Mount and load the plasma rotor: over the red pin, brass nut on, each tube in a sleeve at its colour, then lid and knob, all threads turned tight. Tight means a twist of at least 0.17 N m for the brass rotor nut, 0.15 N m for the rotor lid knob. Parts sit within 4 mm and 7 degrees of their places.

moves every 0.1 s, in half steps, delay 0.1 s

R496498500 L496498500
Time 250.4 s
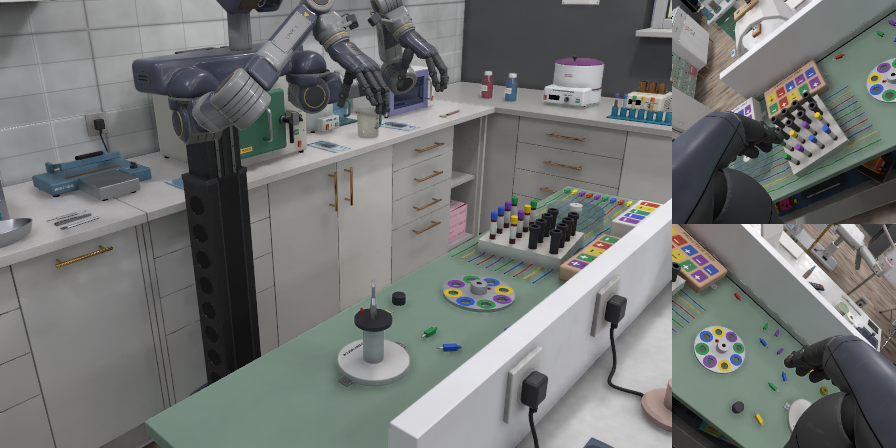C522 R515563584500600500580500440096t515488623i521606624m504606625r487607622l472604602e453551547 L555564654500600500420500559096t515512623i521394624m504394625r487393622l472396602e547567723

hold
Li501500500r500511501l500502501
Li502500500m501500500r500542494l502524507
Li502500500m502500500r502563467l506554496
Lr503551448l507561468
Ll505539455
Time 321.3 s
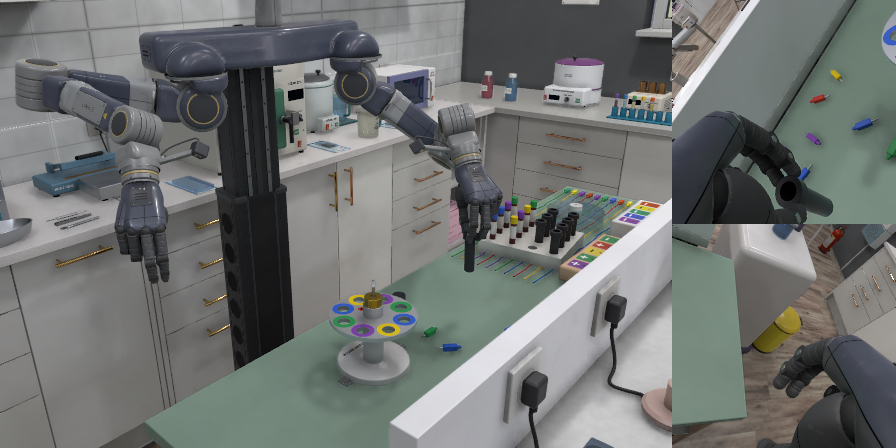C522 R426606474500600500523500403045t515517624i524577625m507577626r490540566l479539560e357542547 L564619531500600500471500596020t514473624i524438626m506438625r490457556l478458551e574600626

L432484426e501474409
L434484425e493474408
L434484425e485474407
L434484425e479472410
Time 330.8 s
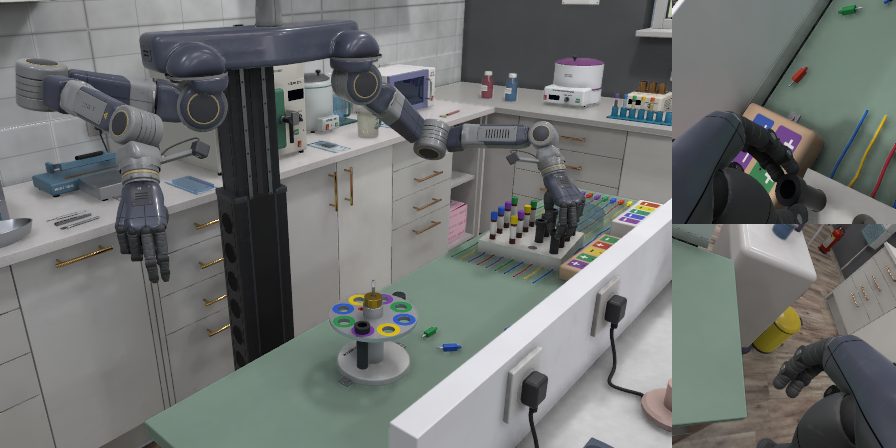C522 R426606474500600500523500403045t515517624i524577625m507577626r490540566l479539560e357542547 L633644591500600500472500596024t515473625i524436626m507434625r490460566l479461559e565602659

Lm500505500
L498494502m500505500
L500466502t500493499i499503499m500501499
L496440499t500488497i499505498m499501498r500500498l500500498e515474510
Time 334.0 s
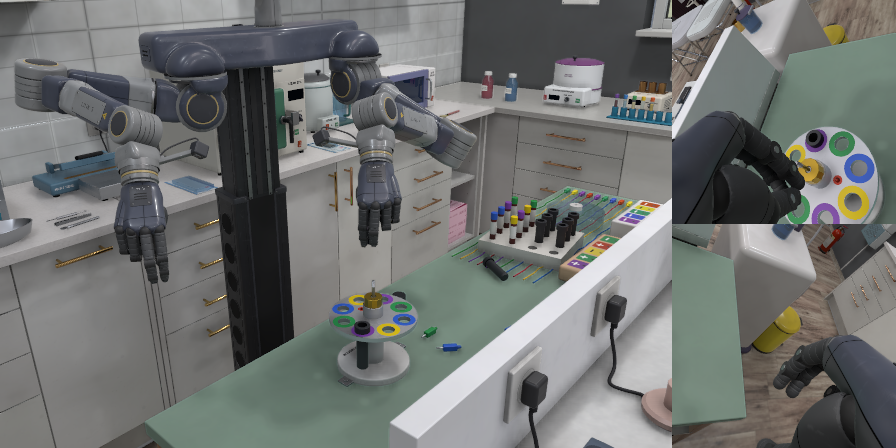C522 R426606474500600500523500403045t515517624i524577625m507577626r490540566l479539560e357542547 L510607499500600501503499600000t515459624i524450625m506450625r490459561l479460555e559582578

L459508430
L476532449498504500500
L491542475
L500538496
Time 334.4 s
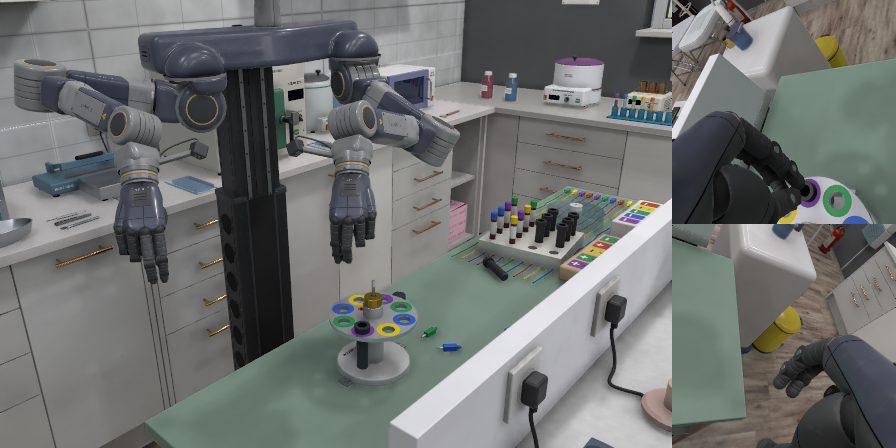C522 R426606474500600500523500403045t515517624i524577625m507577626r490540566l479539560e357542547 L501611485500600501507499600000t515459624i524450625m506450625r490459561l479460555e551581571

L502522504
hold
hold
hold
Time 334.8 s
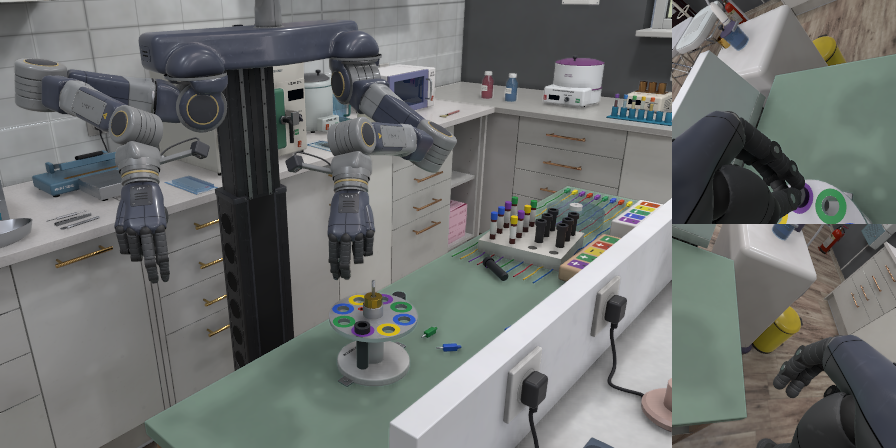C522 R426606474500600500523500403045t515517624i524577625m507577626r490540566l479539560e357542547 L501615485500600500507500600000t515459624i524450625m506450625r490459561l479460555e550583571

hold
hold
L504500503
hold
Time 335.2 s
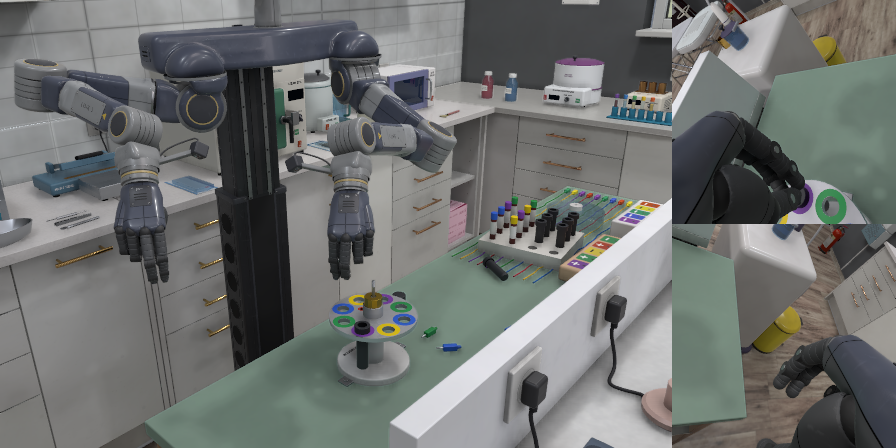C522 R426606474500600500523500403045t515517624i524577625m507577626r490540566l479539560e357542547 L502615485500600500507500600000t515459624i524450625m506450625r490459561l479460555e551583572

L500498504
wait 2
L500498504
Lt500502501i500494502
Lt500518503i500476504m498511484r500500501
Lt498539502i496459502m498513467r500500502l500500502
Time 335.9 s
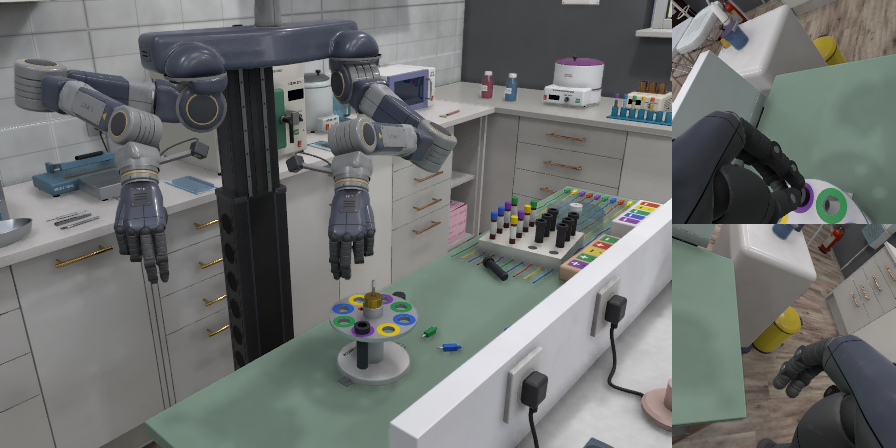C522 R426606474500600500523500403045t515517624i524577625m507577626r490540566l479539560e357542547 L502615485500600500507500600000t515460625i524447626m506451625r490459561l479460555e551583572

Lt500539500i493456498m500505456l500501502
Lt501532497i493469495r500500502l500502503
Lt501521496i494483496m502494484r500500502l500501503
Lm501497495r500500502l500500502
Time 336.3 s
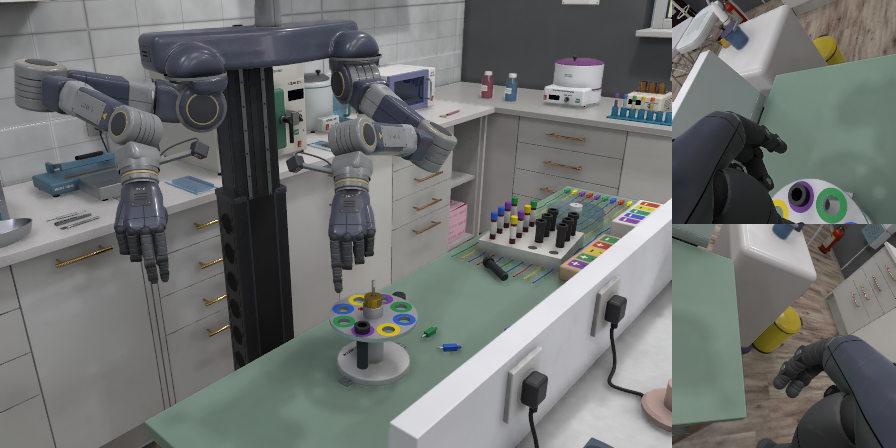C522 R426606474500600500523500403045t515517624i524577625m507577626r490540566l479539560e357542547 L502615485500600500506500600059t515503625i518400626m506459579r490459563l479461558e551583572

Lm500498497r500500502
Lt500497501i500503501r500500502
L514500518500492500500t500489501i500515502l501500501
L535504540500480500500i500517502e527510525
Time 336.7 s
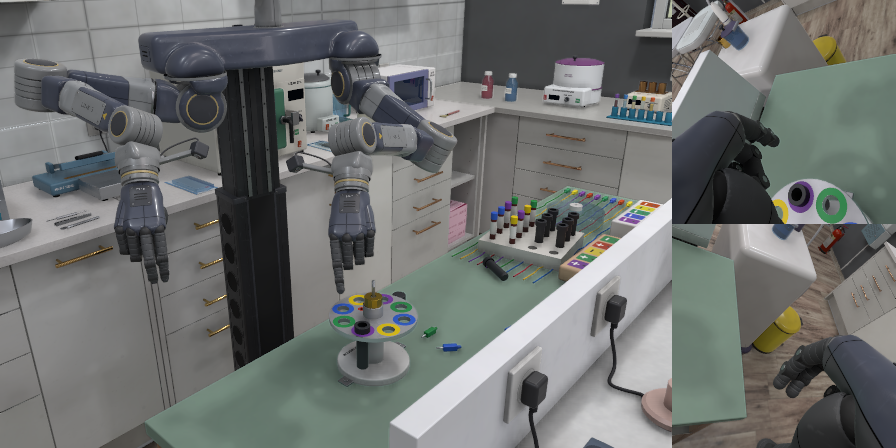C522 R426606474500600500523500403045t515517624i524577625m507577626r490540566l479539560e357542547 L502615485500600500506500600068t515510624i515397624m506457575r490459566l478461559e552584573

L551506558500472500500t500488500i500513500e539516538
L563508569500466500500t500490500i500510500e540524545
L565508573500462500500t500488500i500510500e536526550
L565508573500462500500t500488500i500511500e532524550
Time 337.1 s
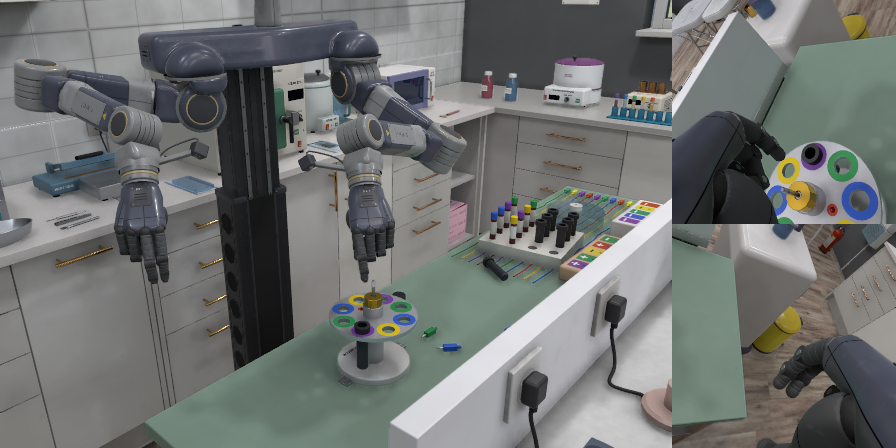C522 R426606474500600500523500403045t515517624i524577625m507577626r490540566l479539560e357542547 L514617498500600500482500598043t515495625i515416626m506457575r490459566l479461560e561589583

L565510573502462500500t500489500i500504500e529526553
L567508572502462500500t500501500i500501500e525526553
L567508572502462500500t500498499i500506499m500500499r500500499l500500499e523524554
L568510574502462500500t500498500i500503500m500500499r500501500l500499500e521522556
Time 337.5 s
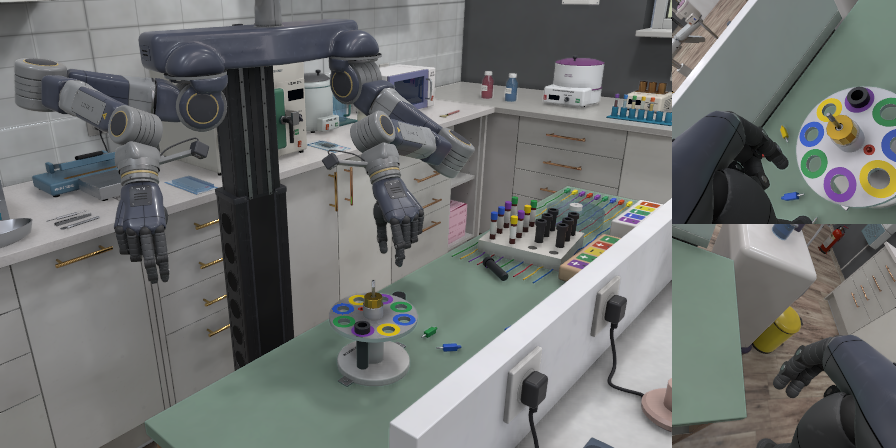C522 R426606474500600500523500403045t515517624i524577625m507577626r490540566l479539560e357542547 L529619513500600499455500589031t515486625i515422626m506457575r490459566l479461560e567595595

L568510574502462500500m501500500l500499500e517522556
L568508574502462500500t500498500i500502500m500500501l500500501e513522557
L567508572502464500500t500498500i499500500e511522559
L565510573502464500500e507520560
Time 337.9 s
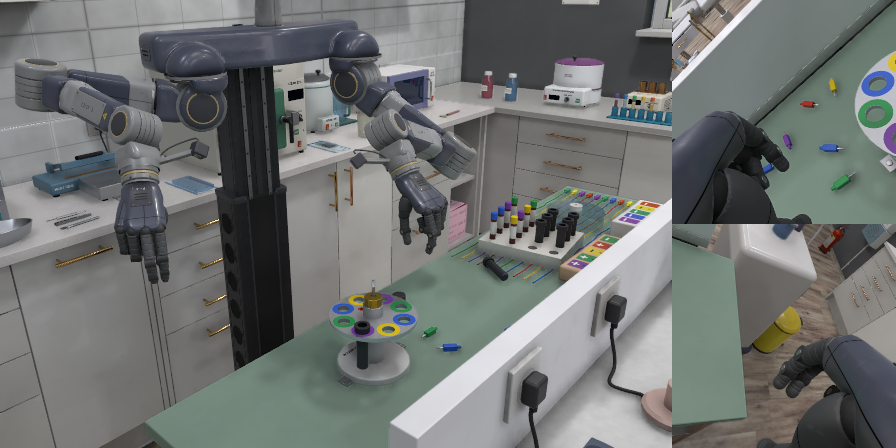C522 R426606474500600500523500403045t515517624i524577625m507577626r490540566l479539560e357542547 L544621529499600500431500572026t515483624i515427626m506457574r490460566l479461560e570600609

L565510573502462500500e505518560
L567508572500462498500i500499500l500500499e501516560
L567508572500462498500e497516561
L566508575502462500500e495516559
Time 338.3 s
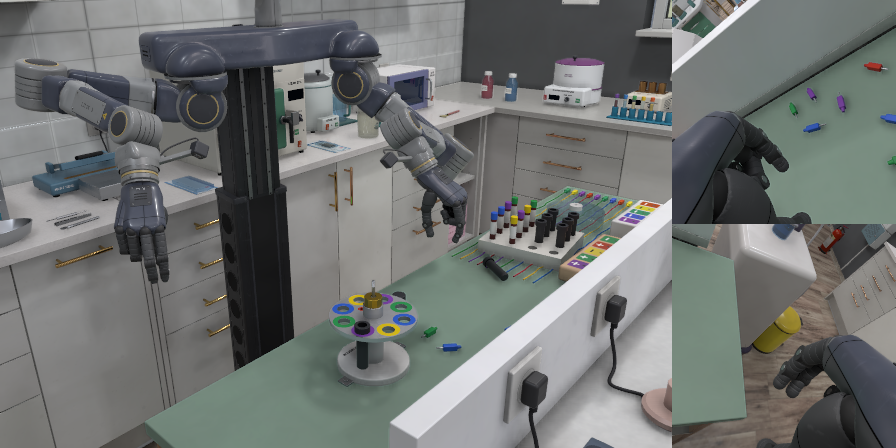C522 R426606474500600500523500403045t515517624i524577625m507577626r490540566l479539560e357542547 L559623545500600499413500549025t515482625i515425626m506457575r490460566l479461560e570604623

L566510575502462500500r500499500e493514559
L565510573500462500500e489512558
L561508573500464500500e487510556
L560508577502464500500e485510554
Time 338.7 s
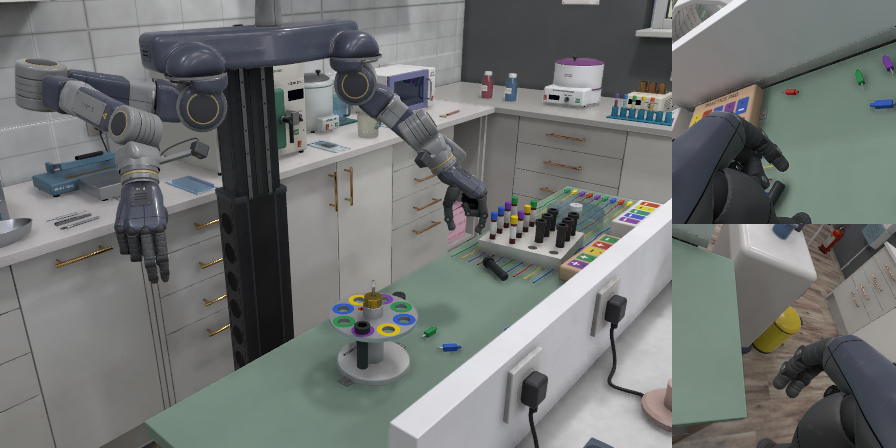C522 R426606474500600500523500403045t515517624i524577625m507577626r490540566l479539560e357542547 L573625561500600499402500522026t515482625i515425626m506457575r490460566l479461559e568607637

L556508580502462500500e480510553
L554508582500462500500e478510553
L551510584500462500500e476508551
L549510585502462498500
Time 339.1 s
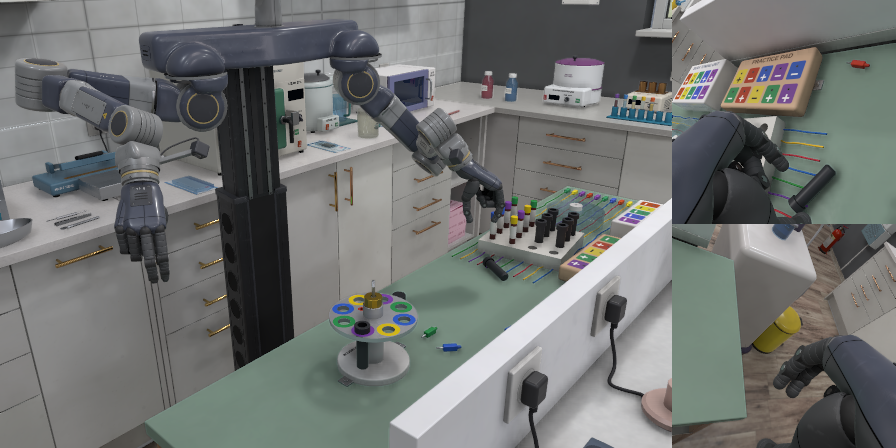C522 R426606474500600500523500403045t515517624i524577625m507577626r490540566l479539560e357542547 L586628579499600499400499493026t515482625i515425626m506457575r490460566l479461559e562610649

L536528566500472498500
L521552540496484499500
L509554521490492497500
L501542510483498494500e446518537
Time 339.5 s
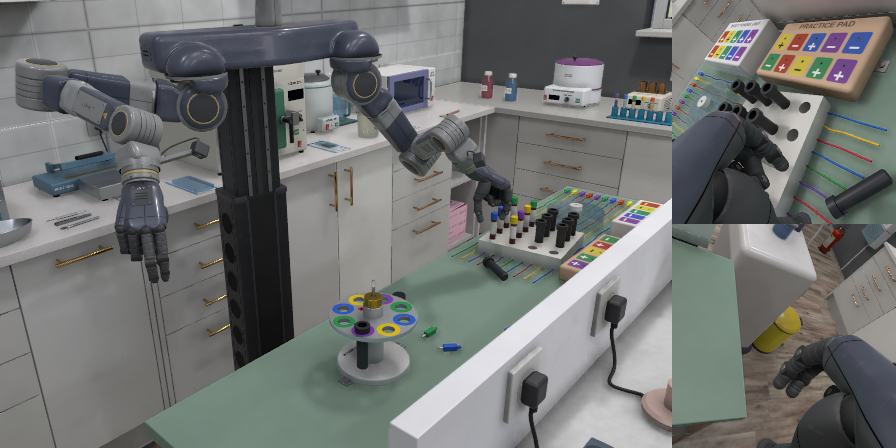C522 R426606474500600500523500403045t515517624i524577625m507577626r490540566l479539560e357542547 L593636591500600497403499475026t515482625i515425626m506457575r490460566l479461559e552615658

L499532506479500493500
L499528506477500495500
L499528506477500495500e453500540
L499530504477500493500e468484550
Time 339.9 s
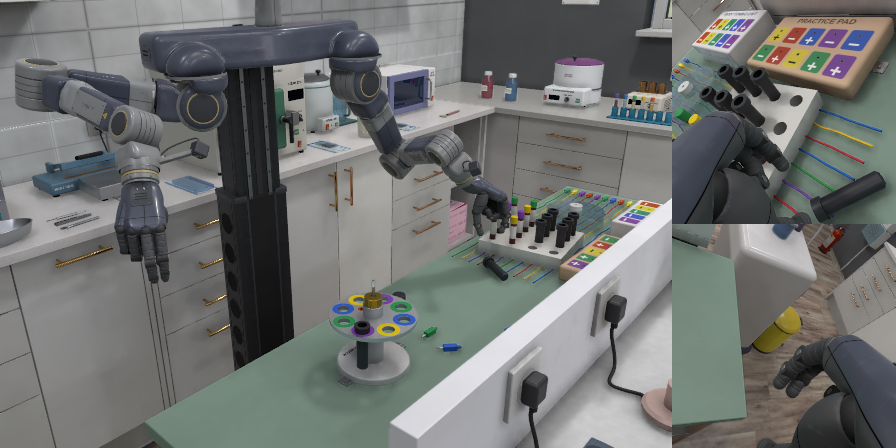C522 R426606474500600500523500403045t515517624i524577625m507577626r490540566l479539560e357542547 L593643591505598481403500474026t515482625i515425626m506457575r490460566l479461559e540616667

L499530504477500493500e506452564
L499530506477500495500e539422570
L499528508481500496500e539426554
L499522506485500496500e526448533
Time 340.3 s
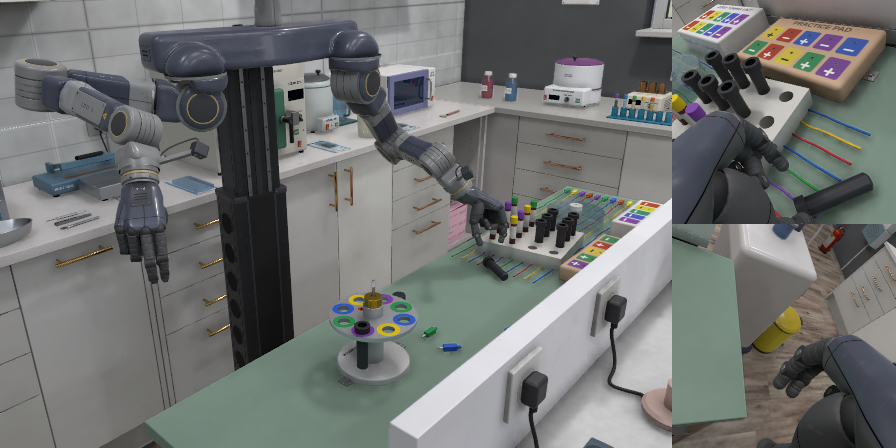C522 R426606474500600500523500403045t515517624i524577625m507577626r490540566l479539560e357542547 L593650591510593465403500474026t515482625i515425626m506457575r490460566l479461559e544603680

L499512504490500497500e516468518
hold
hold
hold
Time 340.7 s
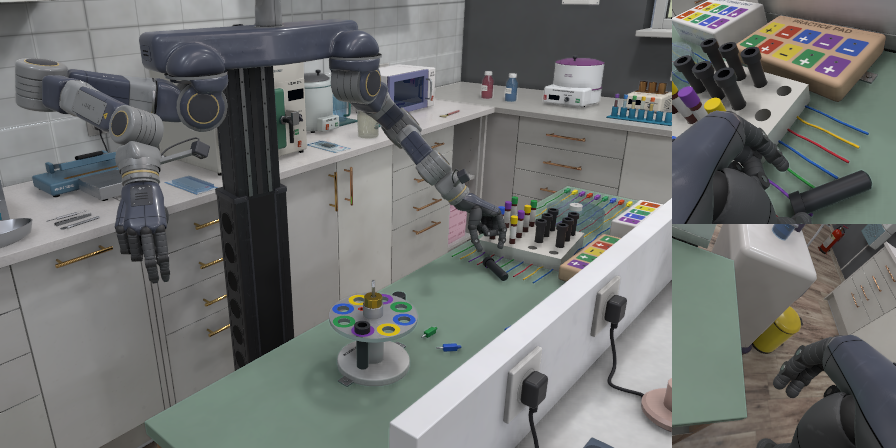C522 R426606474500600500523500403045t515517624i524577625m507577626r490540566l479539560e357542547 L593653592511591459403500474026t515482625i515425626m506457575r490460566l479461559e546599683

hold
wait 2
L498500500
hold
hold
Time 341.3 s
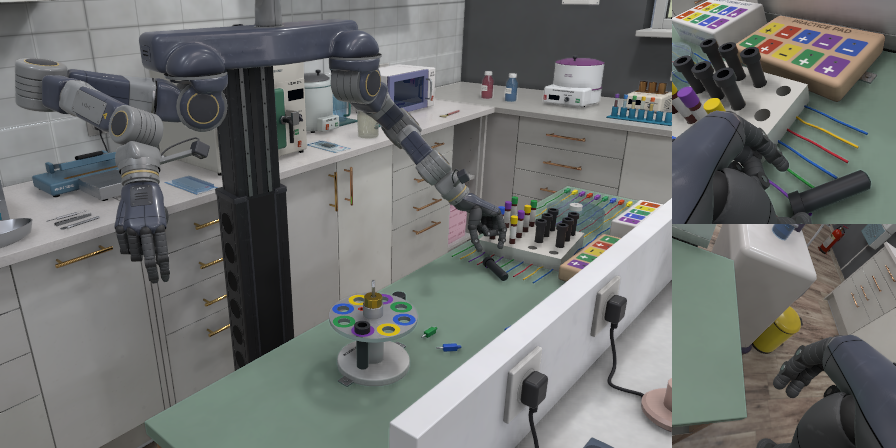C522 R426606474500600500523500403045t515517624i524577625m507577626r490540566l479539560e357542547 L593653591511591459403500474026t515482625i515425626m506457575r490460566l479461559e546599682

L498516502e510492501
L498532502e520486500
L500532502e520488498
L498528502e514492496
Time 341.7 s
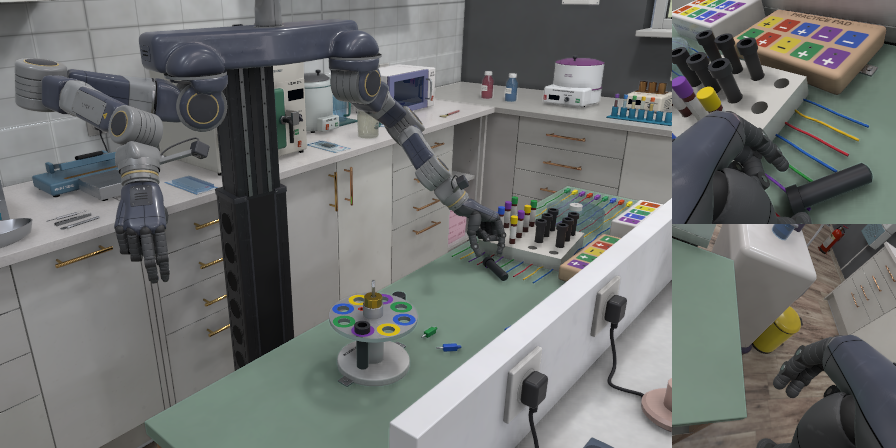C522 R426606474500600500523500403045t515517624i524577625m507577626r490540566l479539560e357542547 L593658591511591459403500474026t515482625i515425626m506457575r490460566l479461559e550598682

L498526502e512494497
L498524502e511496495
L500512502
hold
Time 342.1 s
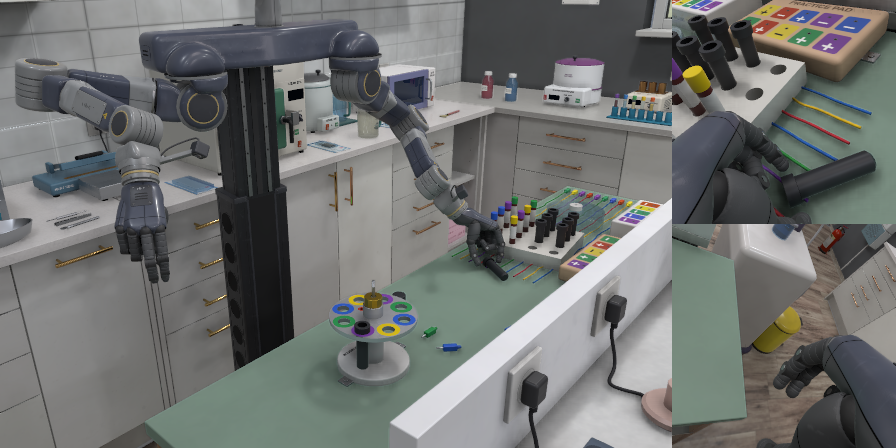C522 R426606474500600500523500403045t515517624i524577625m507577626r490540566l479539560e357542547 L593663592511591459403500474026t515482625i515425626m506457575r490460566l479461559e552597681

hold
Lt500496500i500505500
Lt500495500i500506500
Lt500495500i500506500
Lt500495500i500506500
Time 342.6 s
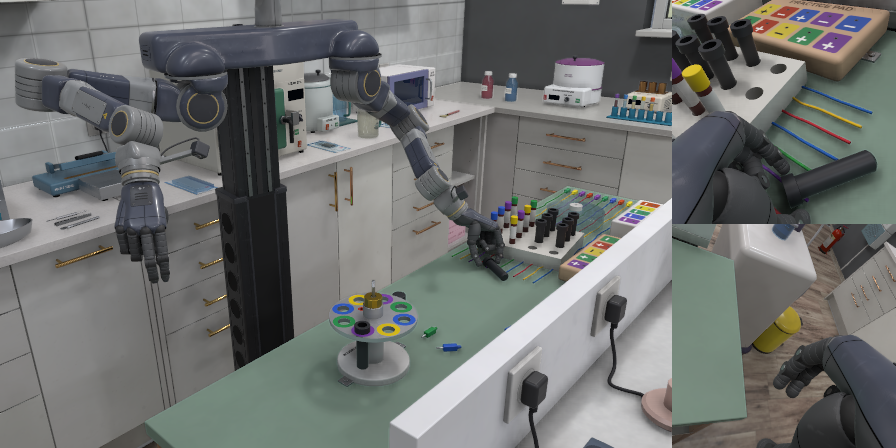C522 R426606474500600500523500403045t515517624i524577625m507577626r490540566l479539560e357542547 L593663592511591459403500474019t516477625i515430626m506457575r490460566l479461559e552597681

Lt500496500i500506500
Lt499495500i500506500
Lt499495500i500506500
Lt500498499i500504499
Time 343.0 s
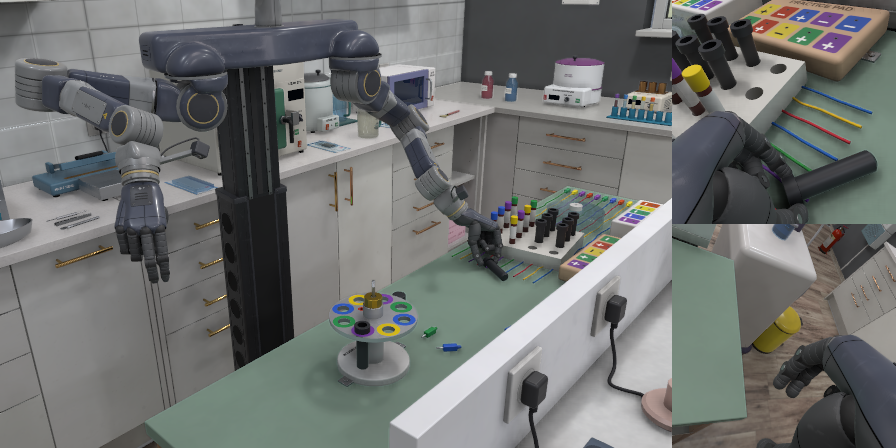C522 R426606474500600500523500403045t515517624i524577625m507577626r490540566l479539560e357542547 L593663592511591459403500474013t515473625i515435626m506457575r490460566l479461559e552597681

Lt501493498i501509497m500500498r500500498l500500499
Lt501487496i502514495m500500497r500500497l501500497
Lt501484496i502514496m500500497
Lm500500497r500500497l501499497
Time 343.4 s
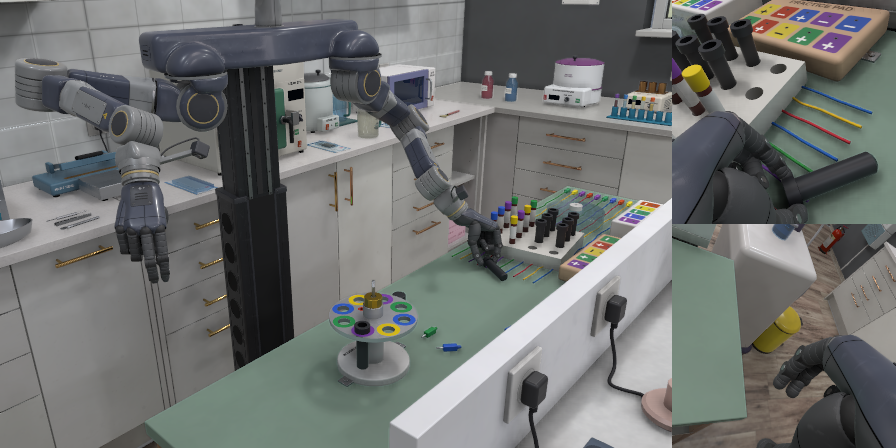C522 R426606474500600500523500403045t515517624i524577625m507577626r490540566l479539560e357542547 L593663592511591459403500474011t515473624i515437625m506456572r491460564l479461557e552597681

Lm500500497r499500497
Li502514495m500500497l500500498
Lt502485496m500500497r500500497l500500498
L498494502
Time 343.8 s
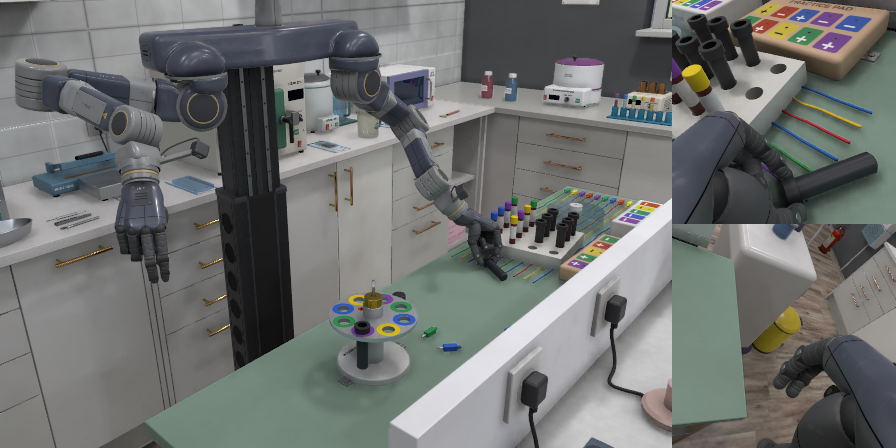C522 R426606474500600500523500403045t515517624i524577625m507577626r490540566l479539560e357542547 L593663592511591459403500474011t515473624i515437625m506456569r490460561l479460554e552597681

L498472502i502514496m500500497r500499497l500499498e527468503
L500446502e553436502
L500428502m500500497r500499498l500499498e553426502
L500420500e533440506
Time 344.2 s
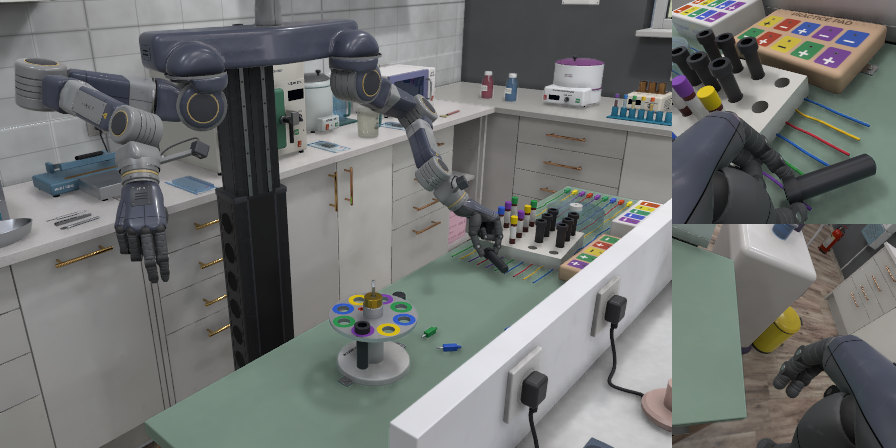C522 R426606474500600500523500403045t515517624i524577625m507577626r490540566l479539560e357542547 L593652592511591459403500474011t515473624i515437626m506456566r490459558l478459552e560586681

L500420500m500499497r500499498l500499499e517456508
L498426502e509464509
L498442502e507470507
L498460502e506476503
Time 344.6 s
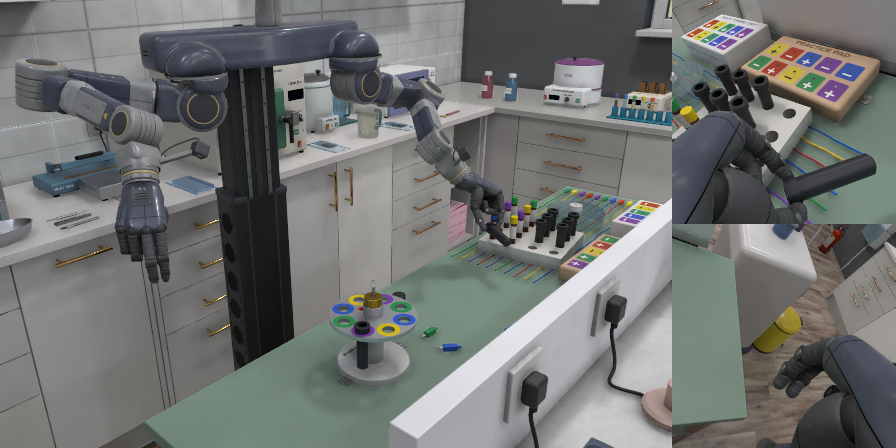C522 R426606474500600500523500403045t515517624i524577625m507577626r490540566l479539560e357542547 L593636592511591460403500474012t515473624i515437626m506455563r490458556l478458551e563577683

L500480500
L500494502
hold
hold
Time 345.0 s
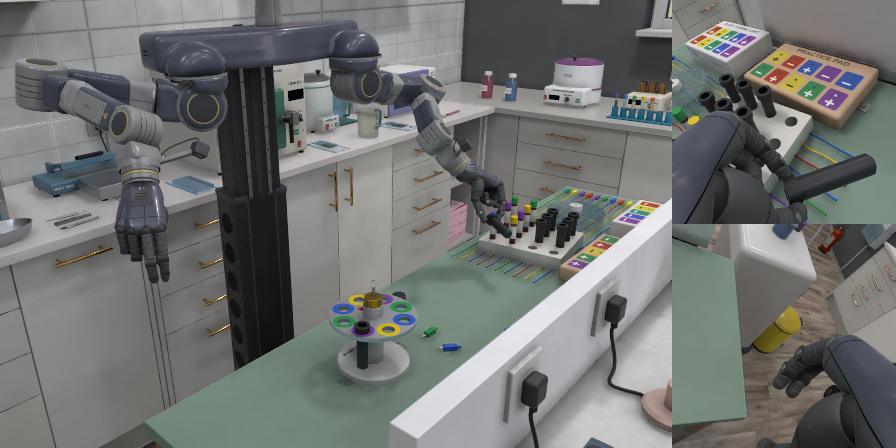C522 R426606474500600500523500403045t515517624i524577625m507577626r490540566l479539560e357542547 L593634592511591460403500474012t515473624i515437626m506455563r490458556l478458551e563575683

L497500494508502501500
L494500487518502502500
L496502482524502501500
L496502480528502501500
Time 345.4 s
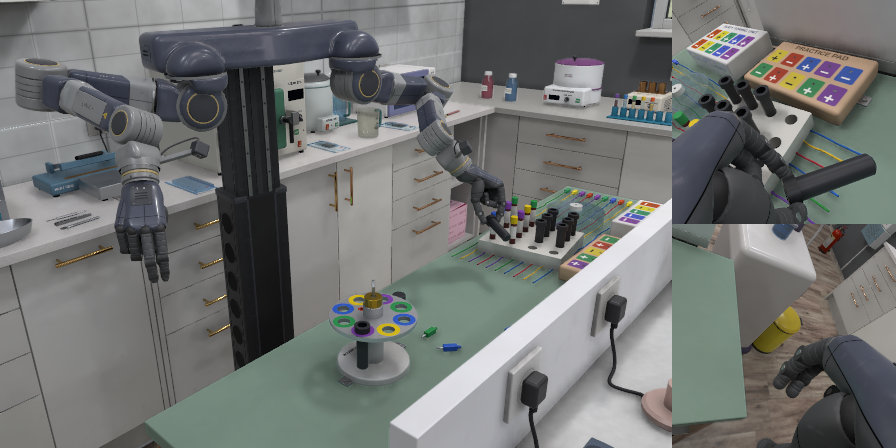C522 R426606474500600500523500403045t515517624i524577625m507577626r490540566l479539560e357542547 L592634589510595470403502476012t515473624i515437626m506455563r490458556l478458551e570575675

L494502481529502503500
L494502483529502503500e544490430
L494502483529504503500
L494502483527504503500
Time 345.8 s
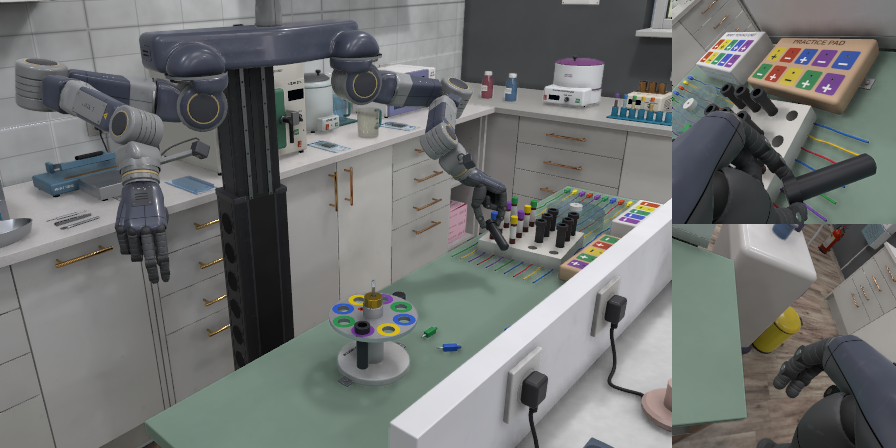C522 R426606474500600500523500403045t515517624i524577625m507577626r490540566l479539560e357542547 L591635586507599492402506479012t515473624i515437626m506455563r490458556l478458551e580574659

L494502483527502503500
L494502481527502503500
L494504481529504503500
L494504481529504503500e516490430
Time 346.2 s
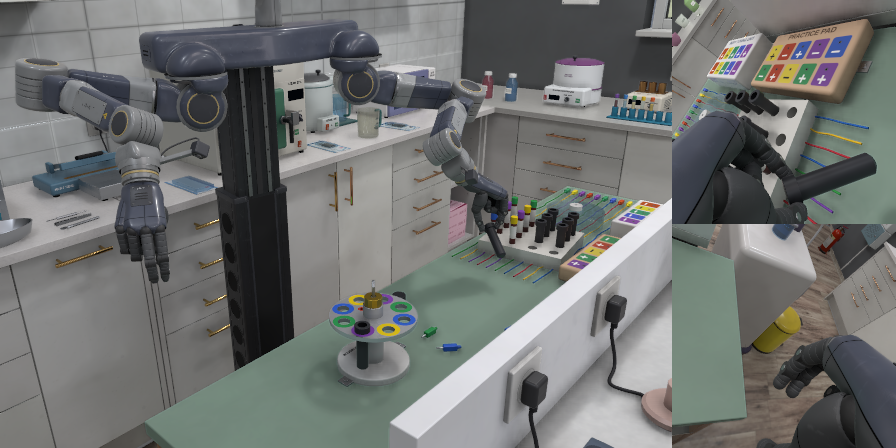C522 R426606474500600500523500403045t515517624i524577625m507577626r490540566l479539560e357542547 L590636582505599513402508482012t515473624i515437626m506455563r490458556l478458551e584574644

L494504481527502505500e513478428
L494504483527502505500e511468428
L494504483527504503500e505470423
L494502483527504503500e501468425
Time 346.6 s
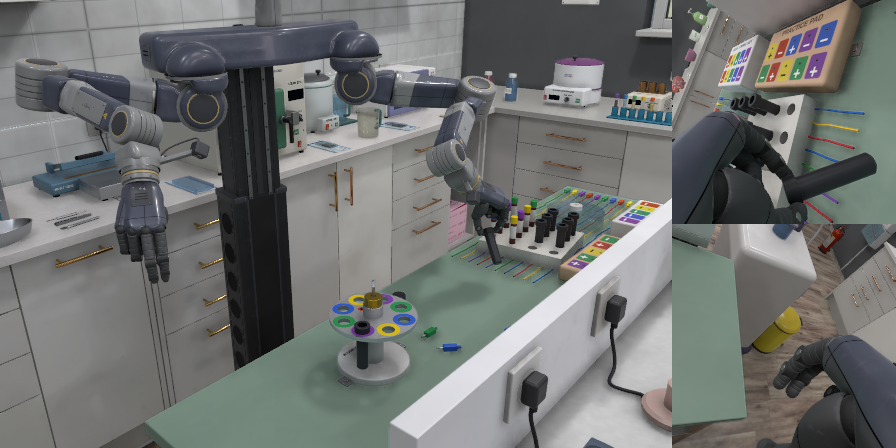C522 R426606474500600500523500403045t515517624i524577625m507577626r490540566l479539560e357542547 L588637578503594534401508486012t515473624i515437626m506455563r490458556l478458551e587568627

L494502483527502505500e495470424
L494504483527502505500e488474423
L496506482527502505500e485478425
L496506482527502505500e481480428
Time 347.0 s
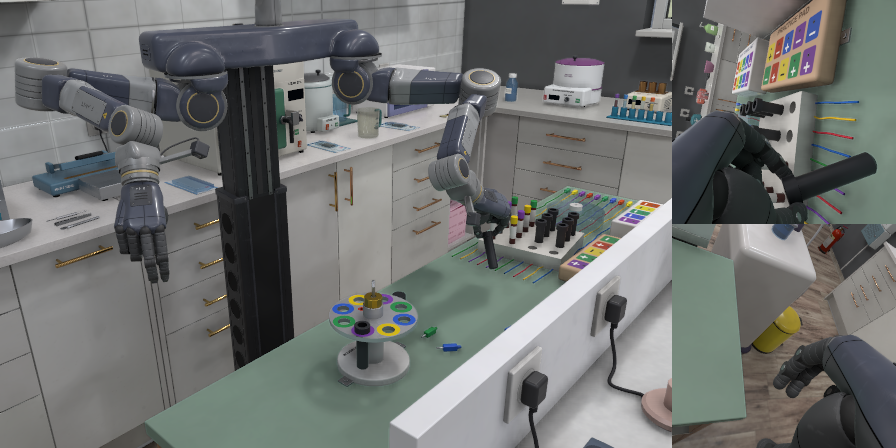C522 R426606474500600500523500403045t515517624i524577625m507577626r490540566l479539560e357542547 L587638574501585553401507490012t515473624i515437626m506455563r490458556l478458551e584562610

L494504483527502505500e478488432
L494504483527502505500e474492435
L496506484527502505500e473504441
L496506484527502505500e471514447
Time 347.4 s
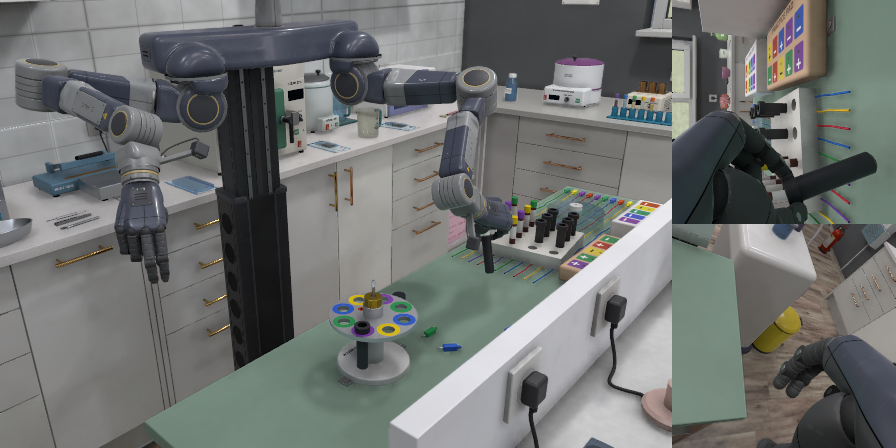C522 R426606474500600500523500403045t515517624i524577625m507577626r490540566l479539560e357542547 L586638571499572570400505492012t516473624i515437626m506455563r490458556l478458551e579560596

L494506485525502505500
L494506485525502505500
L494508485527502507500
L494508485527502507500
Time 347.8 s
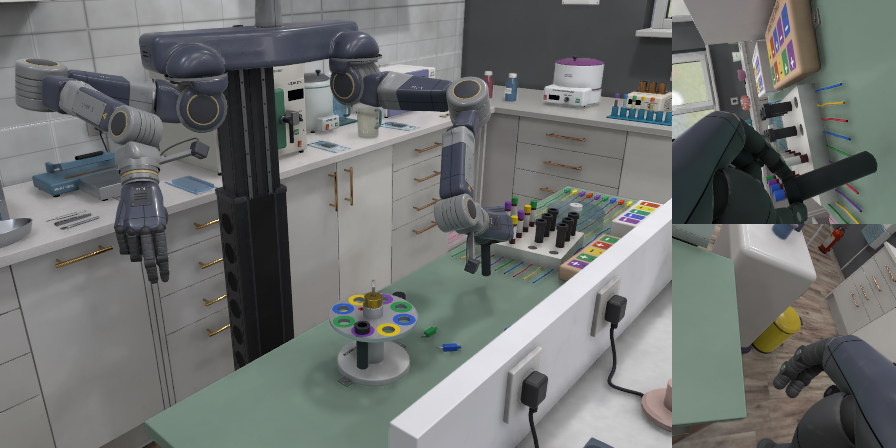C522 R426606474500600500523500403045t515517624i524577625m507577626r490540566l479539560e357542547 L585639567496555583400502494012t516473624i515437626m506455563r490458556l478458551e572566586

L497510488523502503500
L497512492516502502500
L498518496510502503500e473520477
L500524500
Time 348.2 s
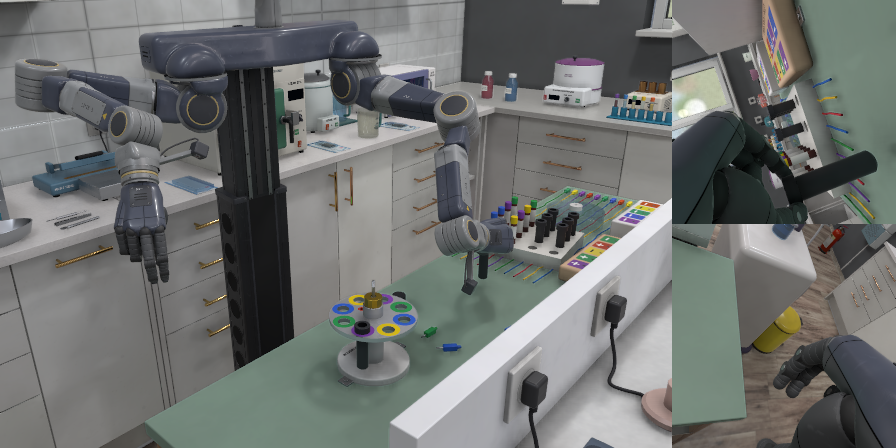C522 R426606474500600500523500403045t515517624i524577625m507577626r490540566l479539560e357542547 L584642565496543590400500496012t516473624i515437626m506455563r490458556l478458551e565571579

L500526502
L500522502500500500500
L500512502
hold
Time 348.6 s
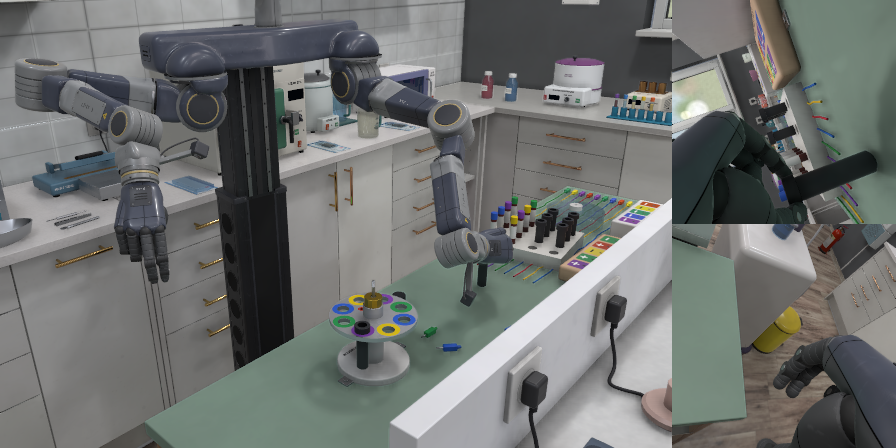C522 R426606474500600500523500403045t515517624i524577625m507577626r490540566l479539560e357542547 L584646564496542591400500495011t515472624i515437626m506455563r490458556l478458551e563575578

hold
L500500504490500499500t501489497i502512496r499499500
L500500504480500500500t501491498i501510497
L499498506474500501500t501493499i501508498
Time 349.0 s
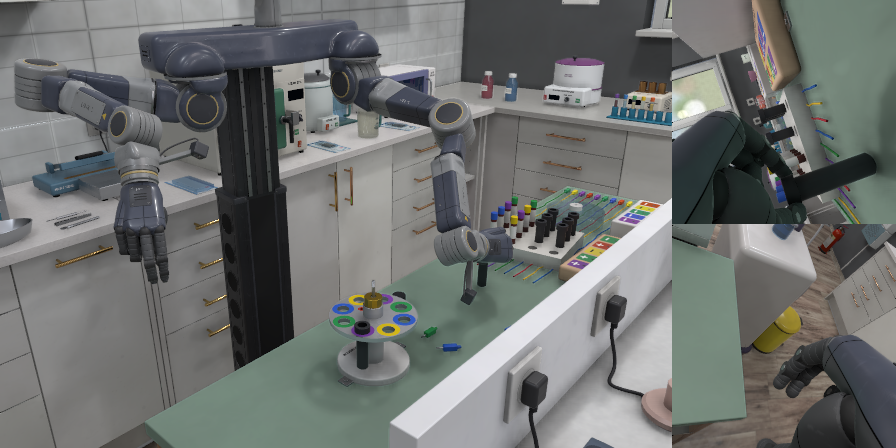C522 R426606474500600500523500403045t515517624i524577625m507577626r490540566l479539560e357542547 L584646564496547588400501496012t514473624i515437626m506455563r490458556l478458551e564574579

L499496506470500500500t502494499i501507498m500500501
L501496506469500498500t502494499i501506499m500500502r500500501l501501501
L499498506470500500500t502495499i501505499m500501503r500501502l501501502
L499498506470500500500r500501502
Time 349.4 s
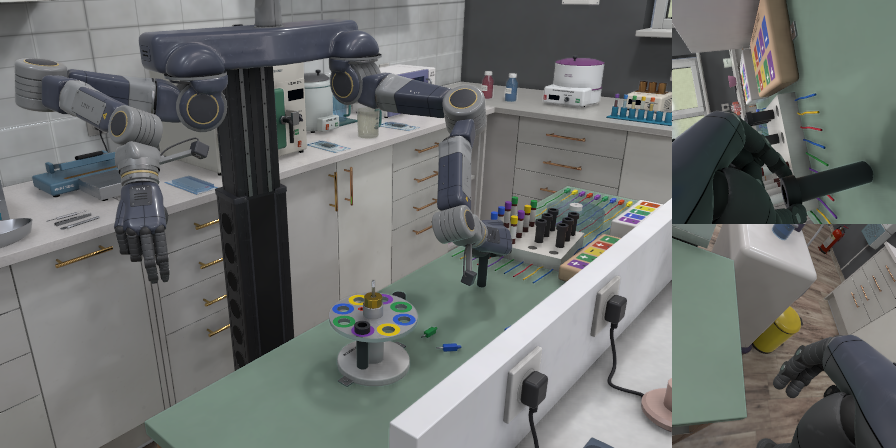C522 R426606474500600500523500403045t515517624i524577625m507577626r490540566l479539560e357542547 L584646565497566575400500496012t514473624i515436626m506456564r490458557l479459552e573567588

L501498506470498500500m500500502r500501502l500500502
L501498508470498500500t502496499m500500502r500500502
L499498508470500500500m500500502l500501501
L499498508470500500500i500505499m500500502l501501501
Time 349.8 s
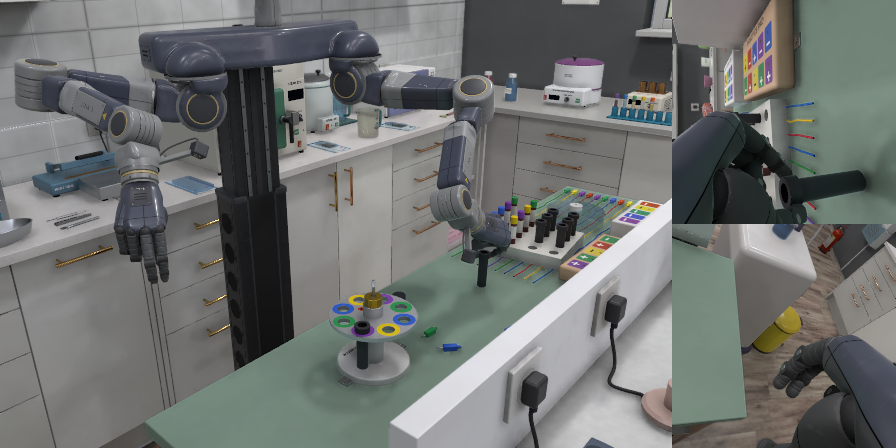C522 R426606474500600500523500403045t515517624i524577625m507577626r490540566l479539560e357542547 L584646565498581558400500496012t515474624i515436626m506456567r490458560l478459554e579563598

L499498508470500500500r500500501
L499498508470500500500
L499500508469500498500m500500501
L499500508469500498500
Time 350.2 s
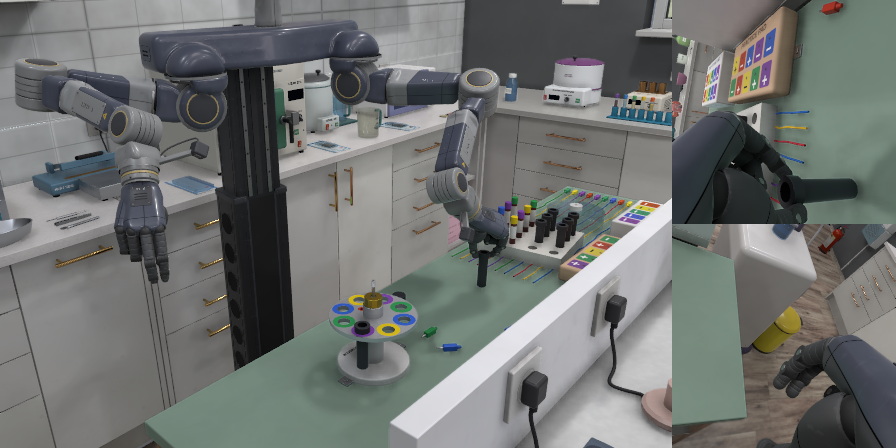C522 R426606474500600500523500403045t515517624i524577625m507577626r490540566l479539560e357542547 L584646565499592539400500496012t515473624i515436626m507456568r490458561l479460555e584561608

L499500508470500500500i501504499l500500501e514490549
L501500508470500500500
L501500508470500500500
L499500508470498500500
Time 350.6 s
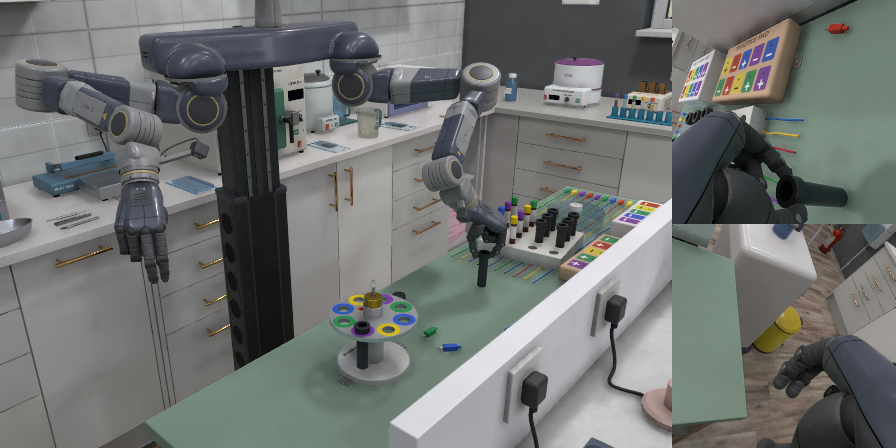C522 R426606474500600500523500403045t515517624i524577625m507577626r490540566l479539560e357542547 L584646566500598518400500496012t515473624i515436626m507456568r490458561l478460556e586560619

L497500508470498500500
L499502508470500500500
L499502508469500498500e502502552
L497500508472500499500
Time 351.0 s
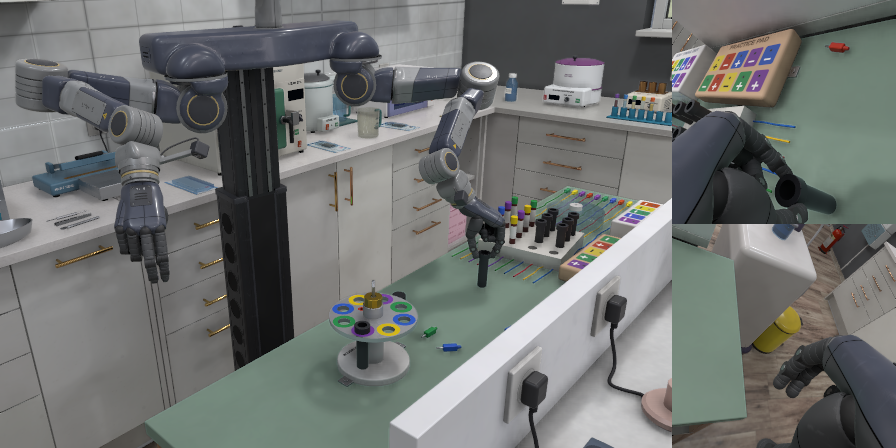C522 R426606474500600500523500403045t515517624i524577625m507577626r490540566l479539560e357542547 L584646566501600496400500496012t516473624i515436626m507456568r490458561l478460556e587561630

L497502508474500499500
L499502506480500498500
L499500504486500500500
L498500502492500501500
